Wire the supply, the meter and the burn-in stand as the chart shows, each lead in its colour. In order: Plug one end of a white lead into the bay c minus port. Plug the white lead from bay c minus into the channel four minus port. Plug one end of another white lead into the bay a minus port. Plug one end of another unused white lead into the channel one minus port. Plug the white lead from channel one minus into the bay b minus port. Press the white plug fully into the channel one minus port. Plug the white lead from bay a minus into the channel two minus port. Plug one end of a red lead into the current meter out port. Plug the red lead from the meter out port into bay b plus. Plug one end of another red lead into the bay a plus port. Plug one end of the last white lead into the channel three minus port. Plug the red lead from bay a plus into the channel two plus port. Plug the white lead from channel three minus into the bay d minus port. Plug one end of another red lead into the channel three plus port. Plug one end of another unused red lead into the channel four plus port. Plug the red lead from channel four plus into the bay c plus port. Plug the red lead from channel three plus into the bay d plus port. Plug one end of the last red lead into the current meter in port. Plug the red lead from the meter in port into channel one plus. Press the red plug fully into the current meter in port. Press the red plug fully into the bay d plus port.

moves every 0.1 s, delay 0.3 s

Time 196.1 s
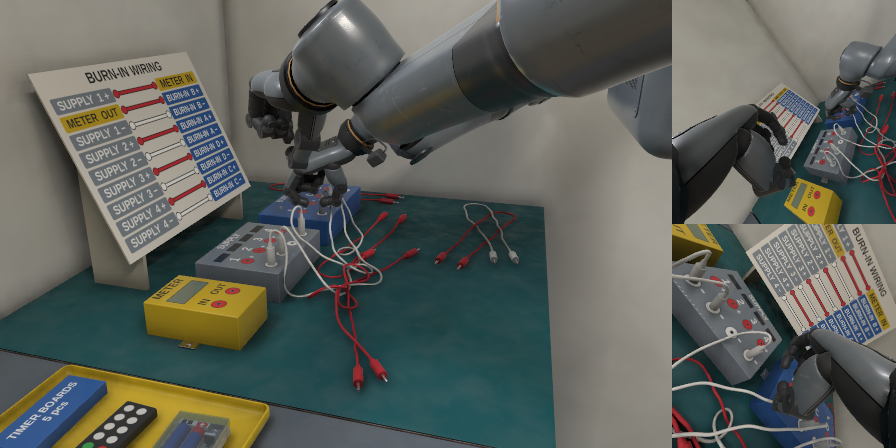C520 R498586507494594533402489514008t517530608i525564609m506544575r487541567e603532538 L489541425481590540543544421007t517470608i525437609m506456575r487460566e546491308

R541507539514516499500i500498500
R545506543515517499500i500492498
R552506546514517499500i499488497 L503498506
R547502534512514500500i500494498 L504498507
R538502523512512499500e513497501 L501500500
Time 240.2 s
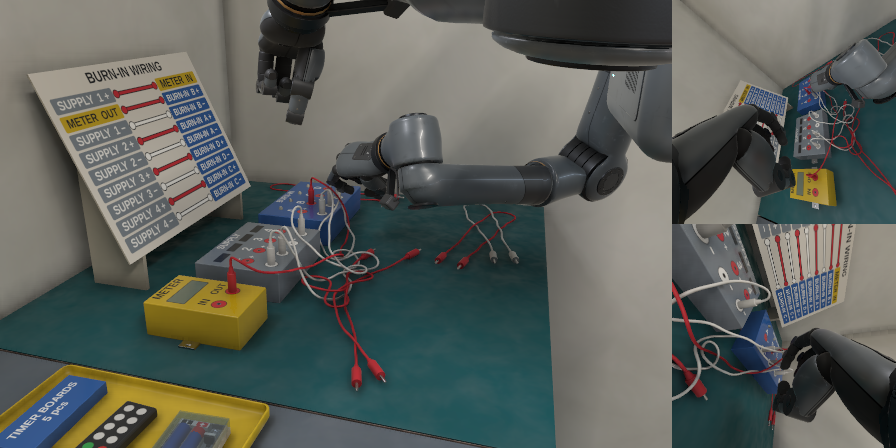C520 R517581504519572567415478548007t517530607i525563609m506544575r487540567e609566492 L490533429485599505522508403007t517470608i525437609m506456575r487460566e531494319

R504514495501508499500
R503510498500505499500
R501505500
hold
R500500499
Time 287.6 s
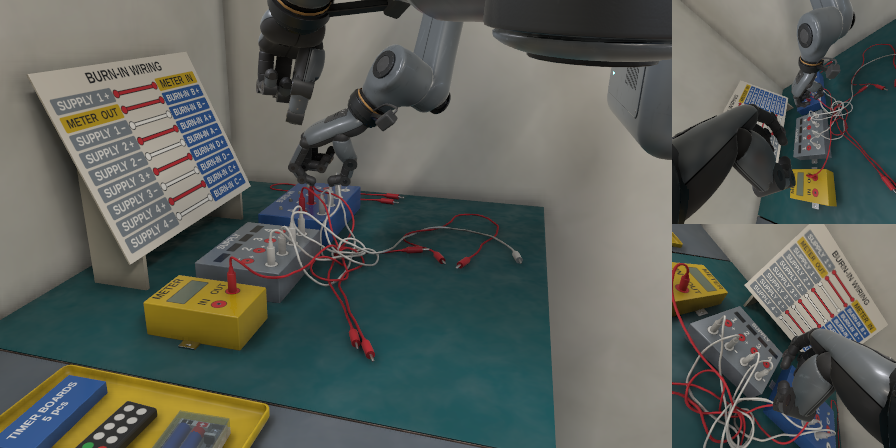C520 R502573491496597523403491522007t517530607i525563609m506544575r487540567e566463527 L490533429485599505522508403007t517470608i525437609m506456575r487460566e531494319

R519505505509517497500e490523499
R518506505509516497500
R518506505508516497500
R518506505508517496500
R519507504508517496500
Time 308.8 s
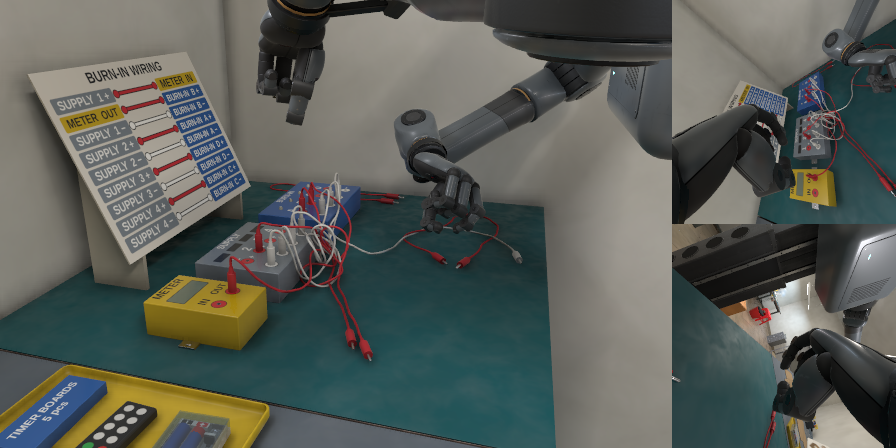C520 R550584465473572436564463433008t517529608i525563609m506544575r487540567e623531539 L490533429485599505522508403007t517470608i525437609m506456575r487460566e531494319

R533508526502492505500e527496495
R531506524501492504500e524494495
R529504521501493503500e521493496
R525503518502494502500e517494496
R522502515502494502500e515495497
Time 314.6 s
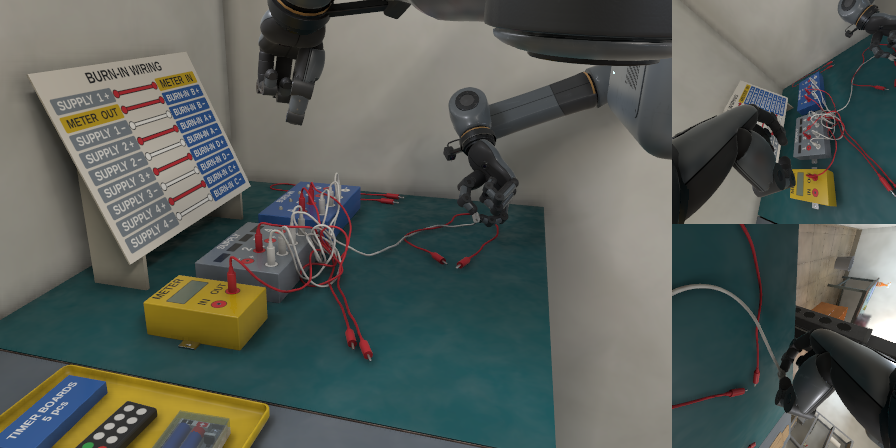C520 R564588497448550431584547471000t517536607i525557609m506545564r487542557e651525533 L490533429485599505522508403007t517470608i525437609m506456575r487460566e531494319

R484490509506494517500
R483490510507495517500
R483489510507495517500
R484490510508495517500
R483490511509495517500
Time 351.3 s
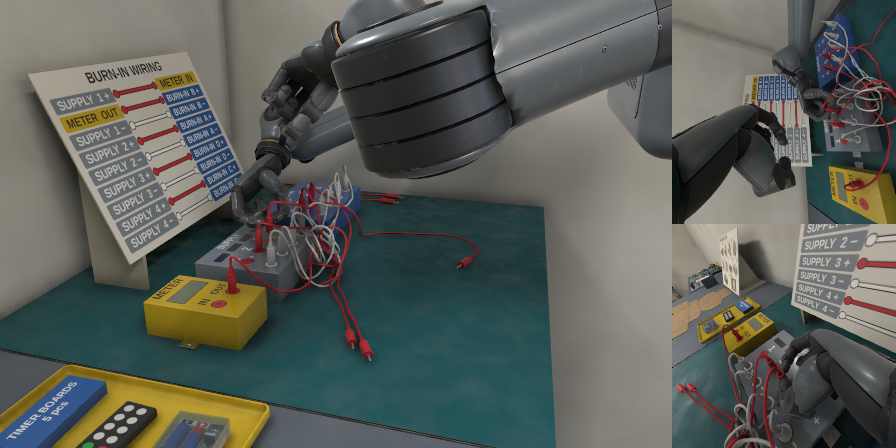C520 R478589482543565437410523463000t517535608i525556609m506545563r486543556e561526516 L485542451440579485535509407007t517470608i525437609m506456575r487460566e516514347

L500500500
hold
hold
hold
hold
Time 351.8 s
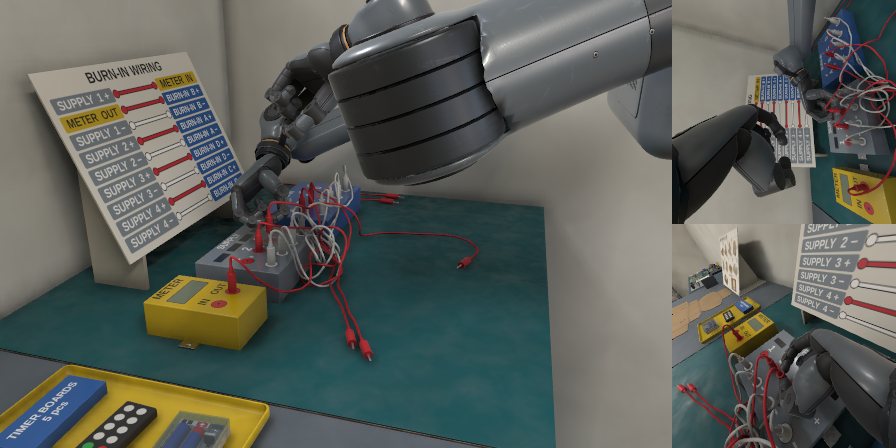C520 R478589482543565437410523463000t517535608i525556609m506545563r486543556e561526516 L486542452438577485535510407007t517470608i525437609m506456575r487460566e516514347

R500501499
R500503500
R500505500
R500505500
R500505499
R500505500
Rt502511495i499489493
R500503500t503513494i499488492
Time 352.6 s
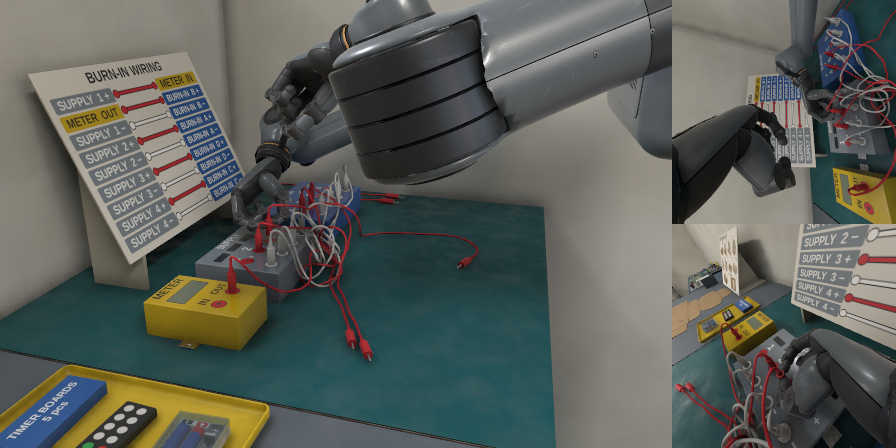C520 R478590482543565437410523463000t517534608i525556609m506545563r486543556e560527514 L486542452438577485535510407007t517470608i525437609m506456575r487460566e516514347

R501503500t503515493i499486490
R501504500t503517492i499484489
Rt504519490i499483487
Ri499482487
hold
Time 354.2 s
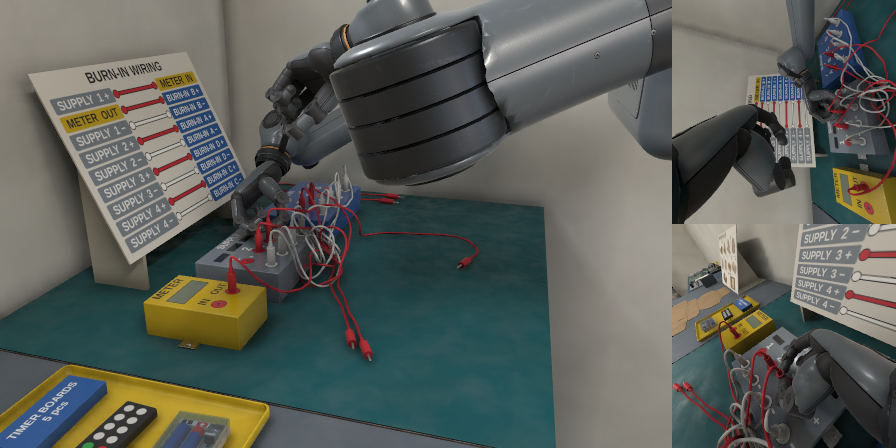C520 R478592482543565437410523462000t517534608i525556609m506545563r486543556e559522516 L486542452438577485535510407007t517470608i525437609m506456575r487460566e516514347

Re495488501
R500502499e495488500
R500501499500500502500t502512494i499489493e497488503
R500499499500500507500t500502499i500498499e503489511
R500496499503500511500t500499500i500501500
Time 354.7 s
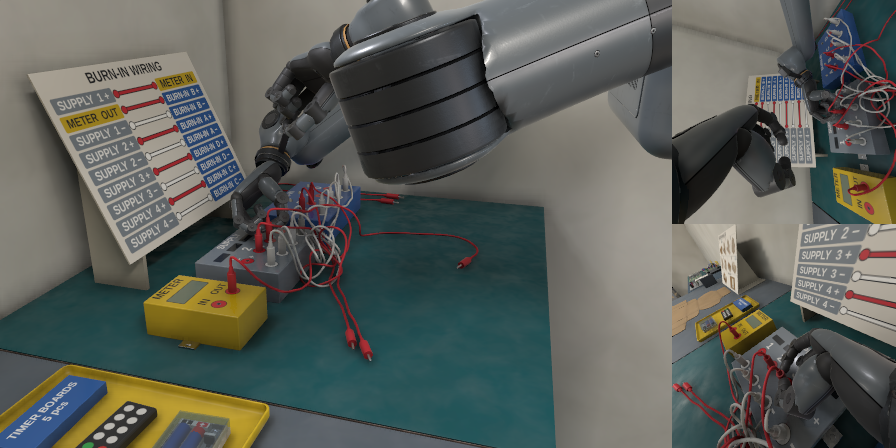C520 R478592482543565438410523463000t517534608i525556609m506545563r486543556e556515517 L486542452438577485535510407007t517470608i525437609m506456575r487460566e516514347

R499493499509500511500t500498500i500502500
R500491498513500510500t500498500i500503500
R501490498515500510500t500498500
R501491498515500509500
R501492498515500509500
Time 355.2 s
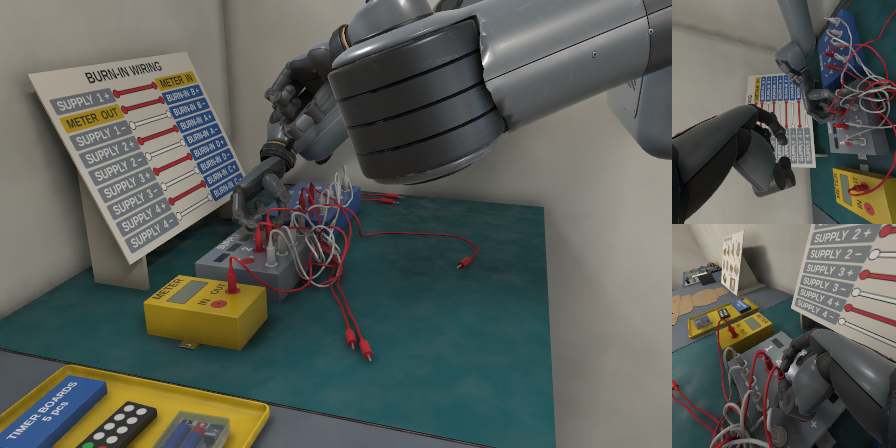C520 R477590483531578446407512464003t517532608i525558609m506545563r486543556e560505526 L486542452438577485535510407007t517470608i525437609m506456575r487460566e516514347

R501493498515500509500t500501500i500501500m500499504r500499504
R501493498515500509500m500500506r500499505
R500494498515501510500m500500506r500499505
R501497498515501510500m500500506r500499505
R501499497514500509500m500499505r500499505
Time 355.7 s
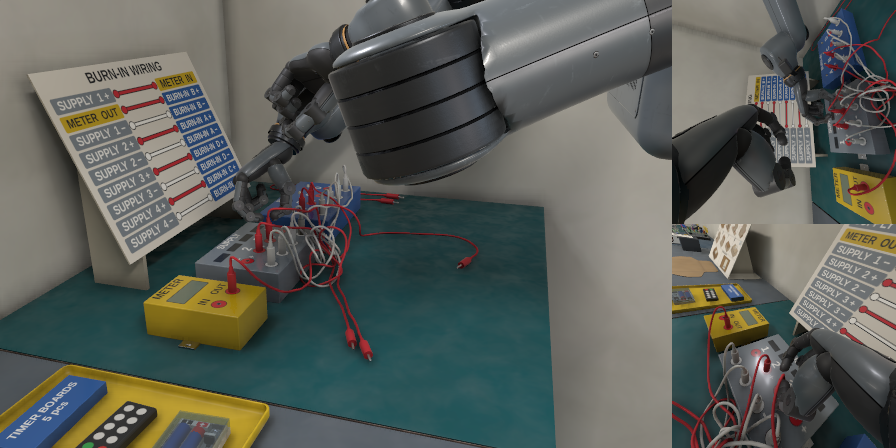C520 R477587483515594470406504466004t517532608i525560609m506545566r487542560e563492530 L486542452438577485535510407007t517470608i525437609m506456575r487460566e516514347

R500499497514500508500t500500499m500499504r500499504
R500499498512500507500m500499503
R500499499507500504500
R501500499m500500501
Rt501501500
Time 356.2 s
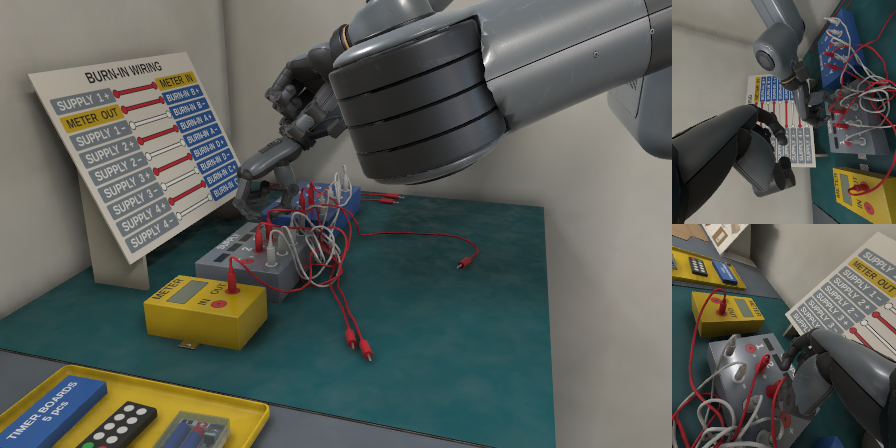C520 R477586483498600495406497467004t517532608i525560609m506544574r487540566e560480526 L486542452438577485535510407007t517470608i525437609m506456575r487460566e516514347

R500500500500500501500
R500499500
hold
Rt500504500i500496500
R501500501t501505498i500496498m500500499
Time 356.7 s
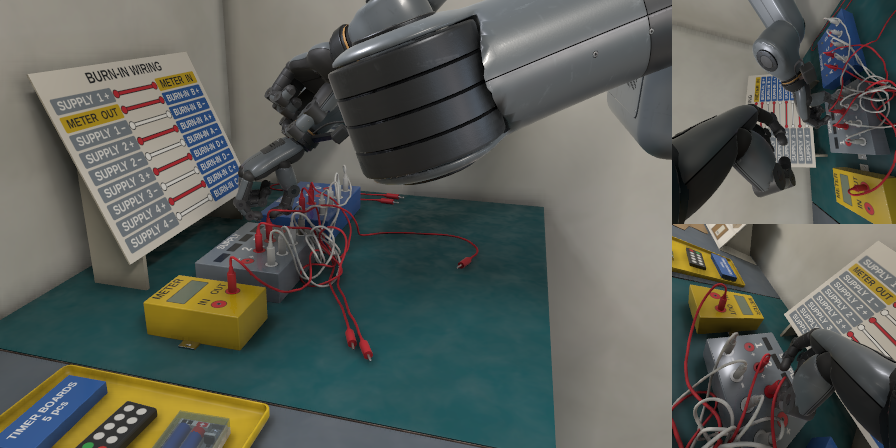C520 R477586483496600497406495466003t517532608i525560609m506544575r487540566e560479526 L486542452438577485535510407007t517470608i525437609m506456575r487460566e516514347

R502500502t500501500i500499500m500501500
R502501501t501502499i500497499m500501500
R501503500t501510495i499491495m500500498r500500498
R500506499t500499500i500500501m500499500r500500501
R500507500t501505498i500497499m500499498r500500499
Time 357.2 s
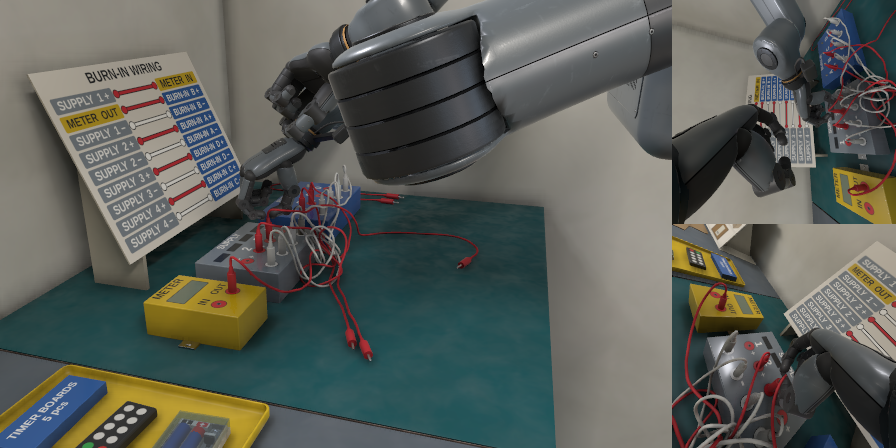C520 R477586483496600497406495466000t518535607i525557608m506544575r487540566e560480527 L486542452438577485535510407007t517470608i525437609m506456575r487460566e516514347

R500508501t501504499m500500497r500500497
R501511502m500500497r500500497
R501513503m500500497r500500497
R502516503m500500497r500500497
R502516502t501506498i500499502m500500497
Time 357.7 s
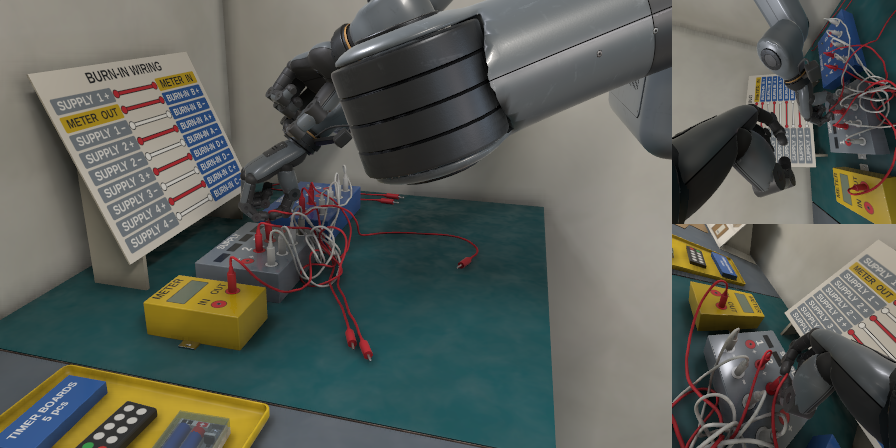C520 R477587483495600497406494466000t518537606i524552605m506544571r487540563e560482527 L486541452438577485535510407007t517470608i525437609m506456575r487460566e516514347

R502515502i500499502m500500497r500500497
R502517502t501508497i500498501m500500497
R501519502t501509497i500497502m500500497r500501497
R501519502t502511496i500496501
R502519502t502513495i499495501m500501498
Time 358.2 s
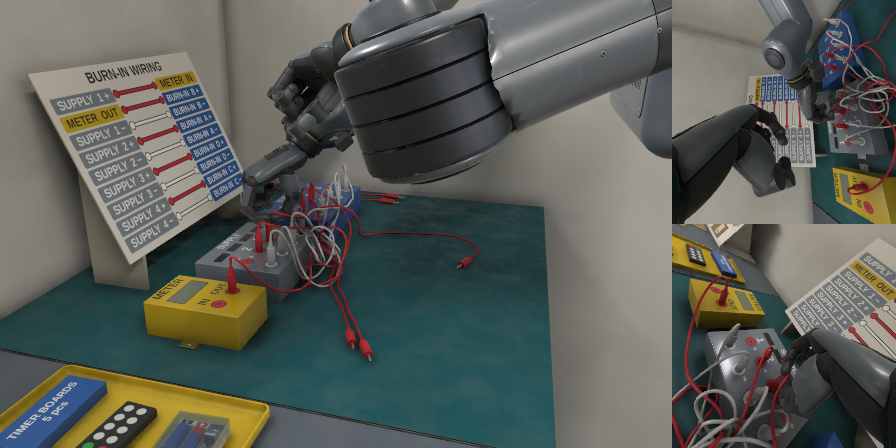C520 R478589484495600497406494467000t517536606i524551603m506544566r487540559e561484528 L486541452438577485535511407007t517470608i525437609m506456575r487460566e516514347

Rt502514495i499494501r500501499 L496502501500500499500
hold
R501519502r500502499
Rt502514494
R502518502t502513495i499495501 L496502501500500499500
R502513502t502507498i500501504m500499504r500499504 L496500498500501497500
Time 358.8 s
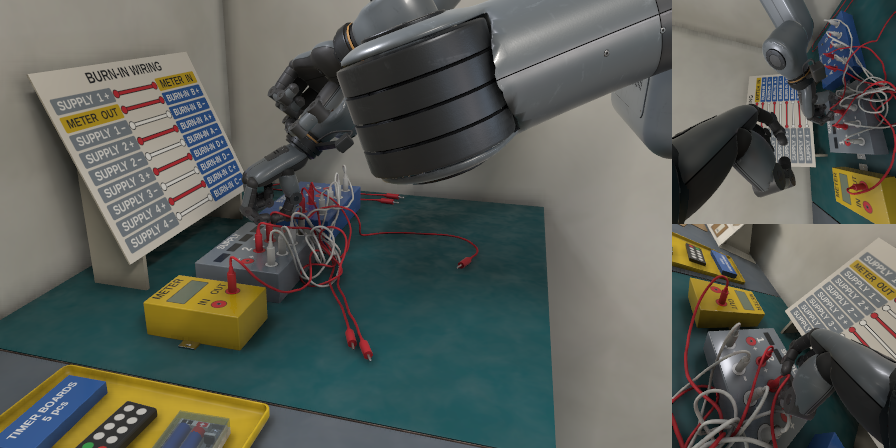C520 R477589484495600497406494467000t517535606i524551602m506545564r486543556e560484528 L487541451438577486535511407007t517470608i525437609m506456575r487460566e516514347

R502509502t501499500i501508506m500498507r500497507 L496498493501502494500
R502505502t500494501i501512507m500500507r501496508 L498494486502503491500
R502501501t500493501i501514507m500500506r500499507 L500491479503505488500
R502499501t500493502i501514508m500501505 L501488474504506485500
R500494502i501507503 L502486471504506483500
R498487504t500497501i500499500m500500502 L503486470504506482500e520466463
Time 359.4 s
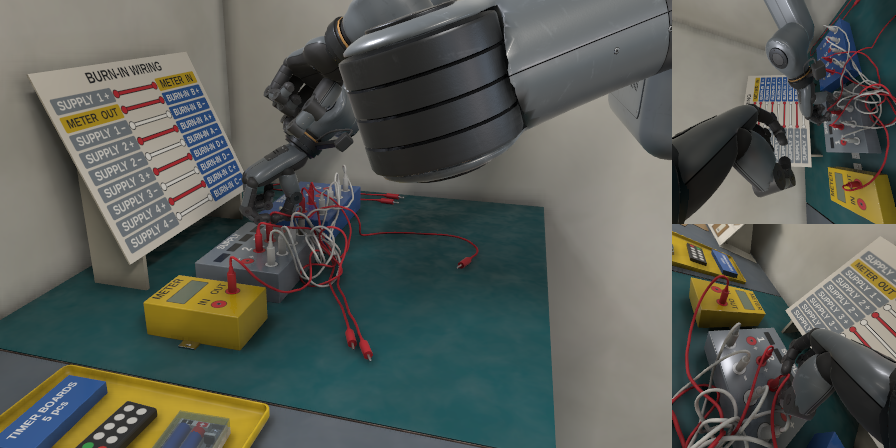C520 R478588484496600497406495466000t517533607i525555604m506544571r487539564e561482528 L487540447446584489533509406007t517470608i525437609m506456575r487460566e519510338

R498481505500499500500 L504487472504506483500e520468470
R498477507499497499500t500500499 L503488475504506485500
R500478507498494498500t500502499 L502490480503504487500
R502481507497491497500 L501494487502503491500
R505484507496487496500 L501497493501502495500
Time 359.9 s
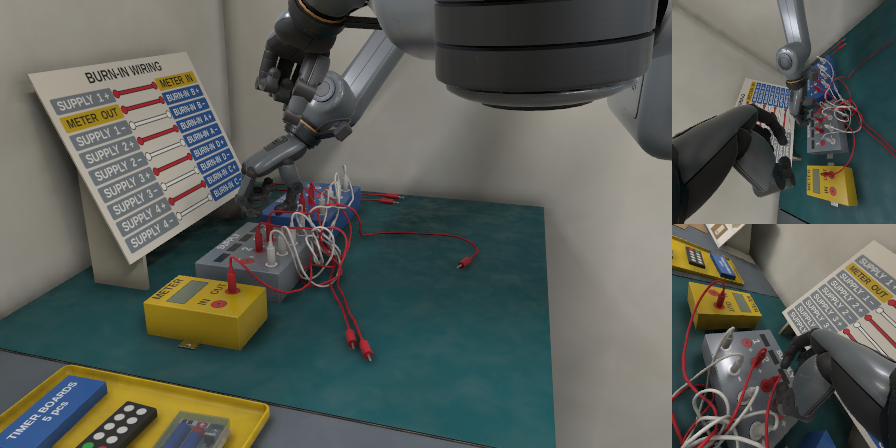C520 R477582486496600497406496465010t517527608i525564609m506544575r487541567e563477529 L489533432473596501524508403007t517470608i525437609m506456575r487460566e530495320

R507487507495484495500
R509489508495482495500 L500500499
R510491509496482495500
R511492509498482496500
R513494511499481497500 L500500500500500499500
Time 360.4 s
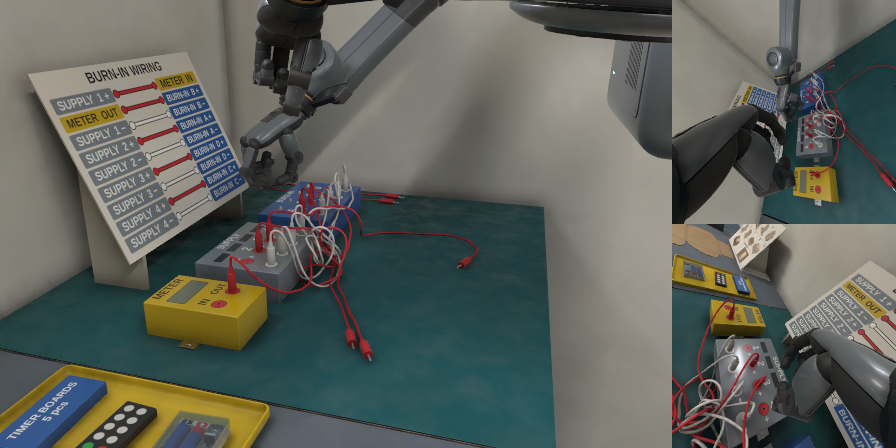C520 R480573489505599491416499445008t517529607i525563609m506544575r487541567e569480534 L490530427484599505521509403007t517470608i525437609m506456575r487460566e533491317

R515495514500481498500
R517498519501481499500
R518498523501481500500
R521499528502481501500
R523499531502482502500
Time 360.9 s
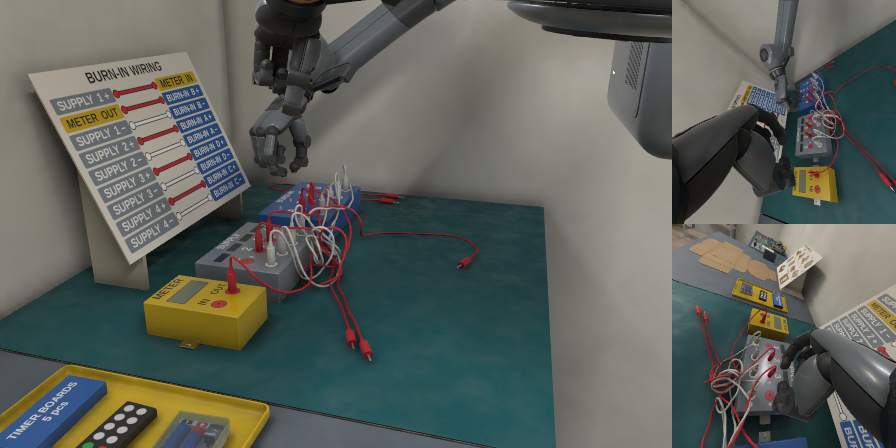C520 R487570496514599491440502420008t517529607i525563609m506544575r487541567e570483536 L490530427485599505521508403007t517470608i525437609m506456575r487460566e532491318

R523499533502482503500
R522500533502481503500
R521500532501481502500
R519500528501481501500
R516500525501481501500
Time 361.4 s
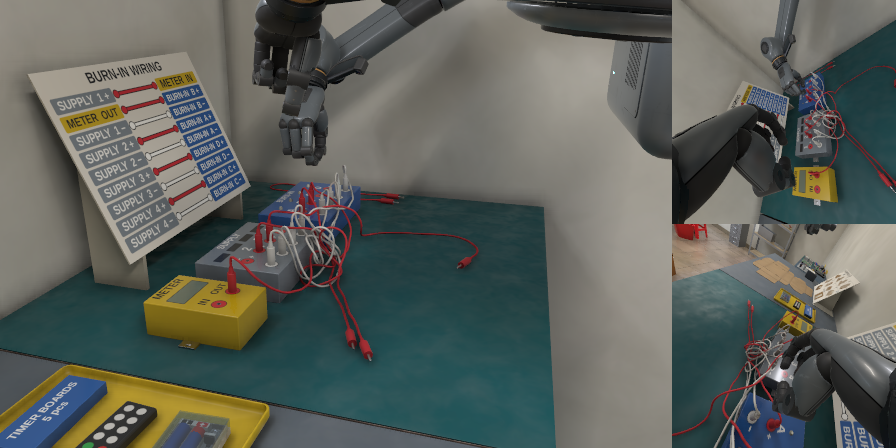C520 R498569512512599499471502404008t517529607i525563609m506544575r487541567e576484539 L490530427485599505521508403007t517470608i525437609m506456575r487460566e532491318

R515502522501481501500
R514503520501481500500
R513503520501481500500
R512503519501481500500
R512503518501480499500
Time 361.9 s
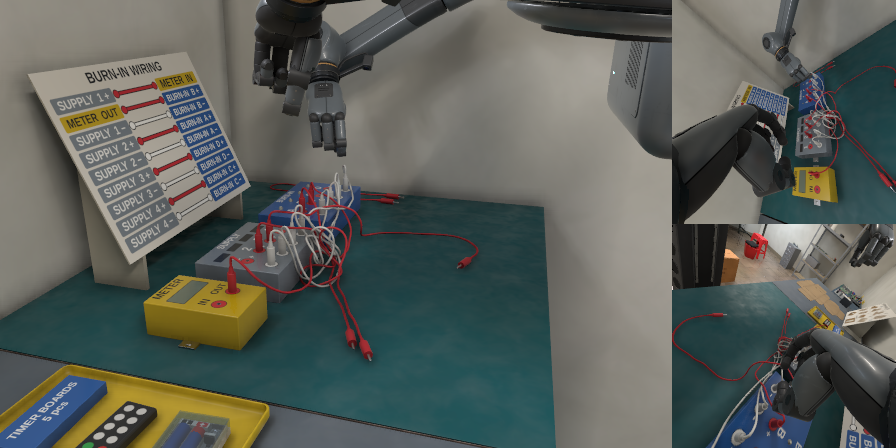C520 R508569527509600503507502400008t517529607i525563609m506544575r487541567e576485540 L490530427485599505521508403007t517470608i525437609m506456575r487460566e532491318

R512504517501480499500
R512505517501481499500
R511505516501482499500
R511505516500481499500
R511505515500481499500
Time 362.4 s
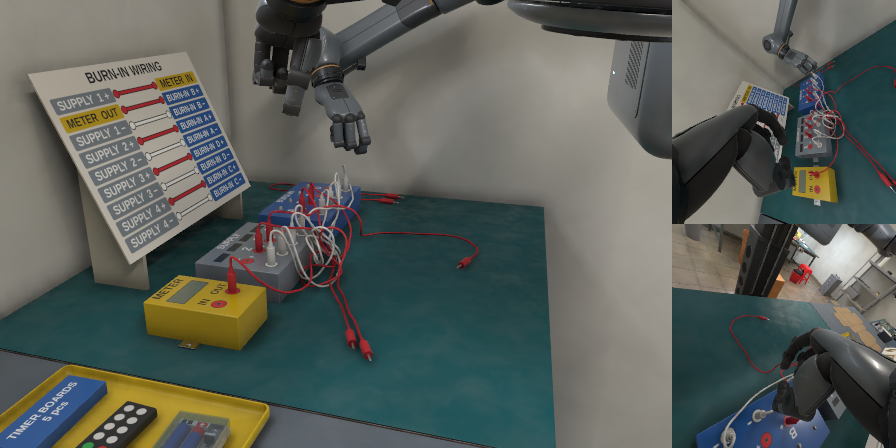C520 R514571537508599506542503409008t517529607i525563609m506544575r487541567e573488538 L490530427485599505521508403007t517470608i525437609m506456575r487460566e532491318

R510506515501481499500
R510506515501481499500e495497496
R509506514500481499500
R509505513500481499500
R509506513500481499500
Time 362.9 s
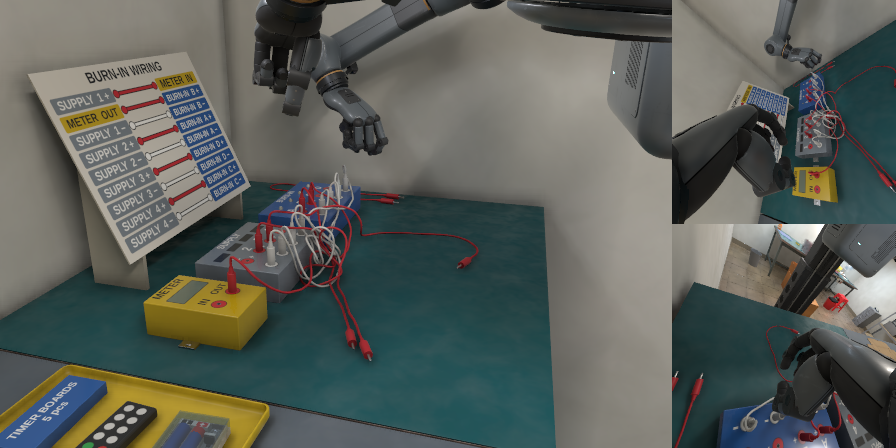C520 R520574546507599509571501430008t517529607i525563609m506544575r487541567e570488536 L490530427485599505521508403007t517470608i525437609m506456575r487460566e532492318

R509506512500481499500
R508506512501481499500
R507505511501481499500
R507506510500481498500
R507506510500481498500
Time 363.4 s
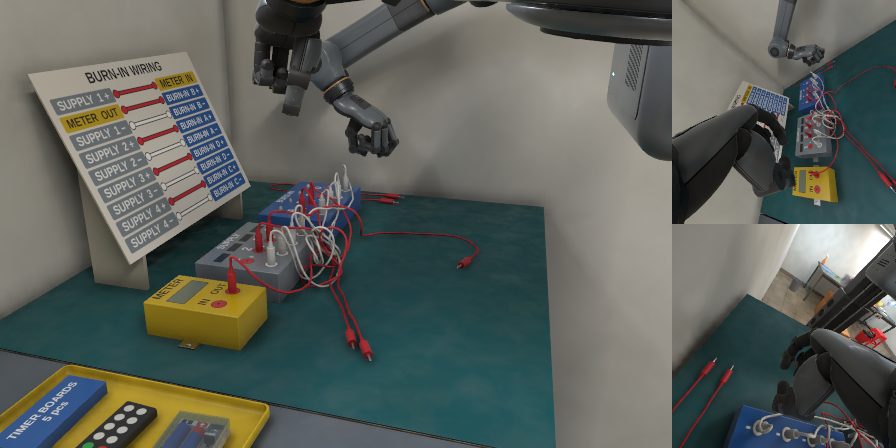C520 R525577553505599510592499460008t517529607i525563609m506544575r487541567e570487536 L490530427485599505521508403007t517470608i525437609m506456575r487460566e532492318

R507506510500481499500
R506505510500481499500
R506506509500481498500e506498503
R506506509500481498500
R506507509500481498500
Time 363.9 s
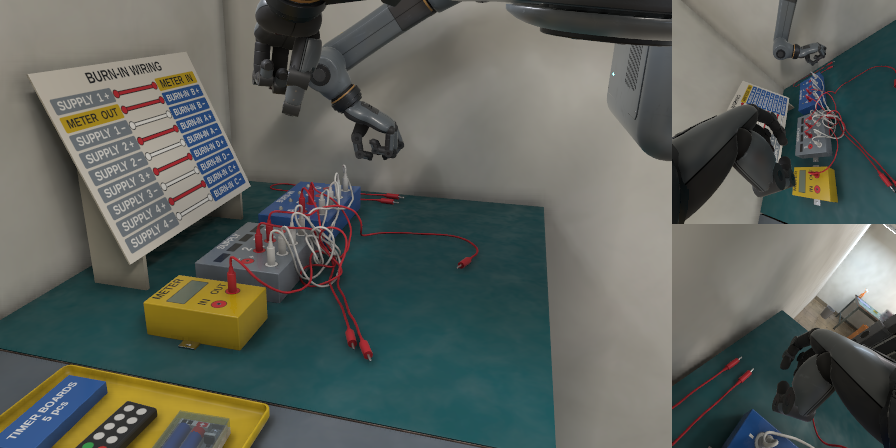C520 R528580559504599511600496495008t517529607i525563609m506544575r487541567e571485536 L490530427485599505521508403007t517470608i525437609m506456575r487460566e532492318

R505507508500481498500
R505507507500482498500e508498504
R505506507500481498500e508499505
R505507507500481498500
R504507507500481498500
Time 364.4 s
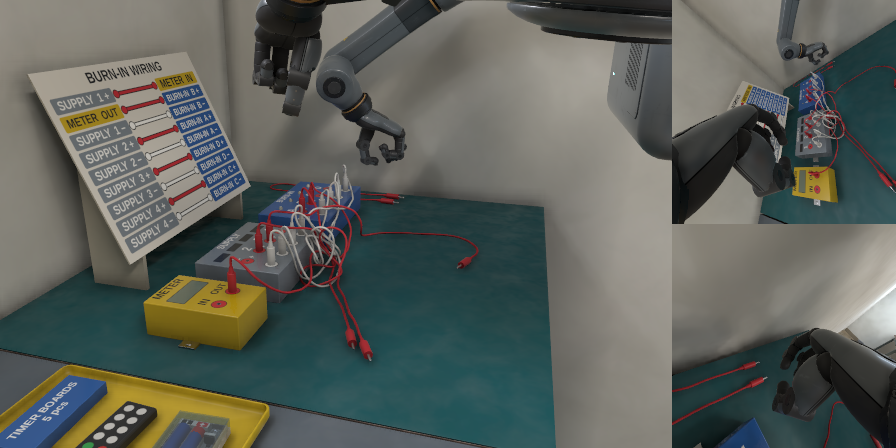C520 R531584564504599511595492531008t517529607i525563609m506544575r487541567e573484538 L490530427485599505521508403007t517470608i525437609m506456575r487460566e532492318

R504508507500481498500
R504508506500481498500
R504507506500482498500e511501506
R503506506500483498500
R503506505500486499500
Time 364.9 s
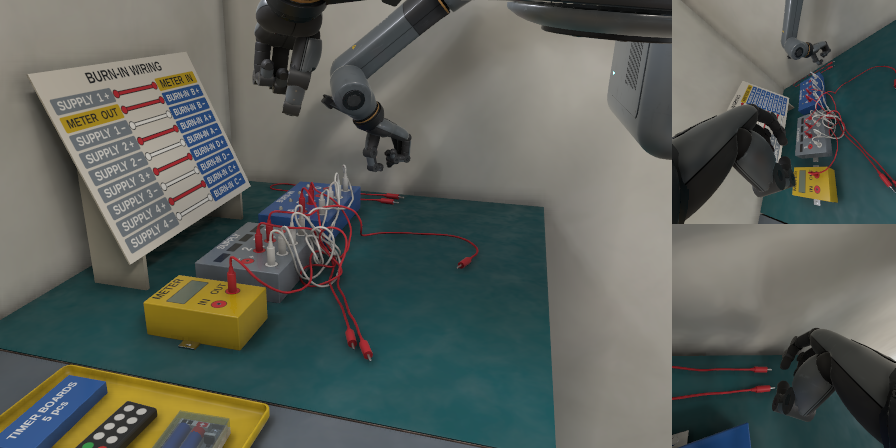C520 R533588568504599512577489562008t517529607i525563609m506544575r487541567e576482540 L490530427485599505521508403007t517470608i525437609m506456575r487460566e532492318

R501504503500490499500
R500502501500495499500
R500500500500498500500
hold
hold
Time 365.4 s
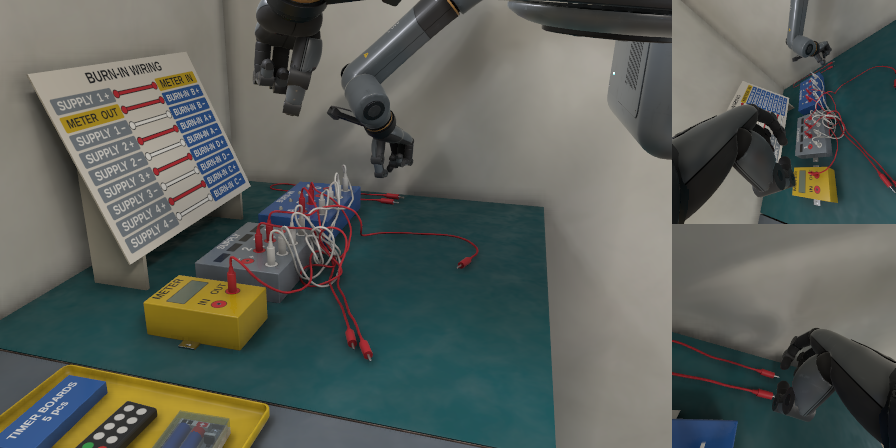C520 R535591570504599512559488580008t517529607i525563609m506544575r487541567e580482541 L490530427485599505521508403007t517470608i525437609m506456575r487460566e532492318

R500509500
R500518499501500499500
R500526498
R500530498501501499500
R501526498
